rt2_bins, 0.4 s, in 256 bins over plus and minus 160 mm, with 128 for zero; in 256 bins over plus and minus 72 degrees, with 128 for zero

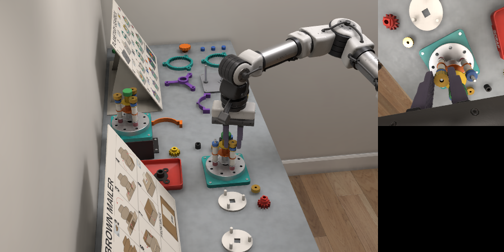R 661 -197 923, 0 0 -100, 96 -27 0, 23. Base. Camera 900 930 1740, -9 -83 -55, -99 12 -3

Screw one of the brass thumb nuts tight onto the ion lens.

0 128 128 128 128 128 125 166 128 128 128
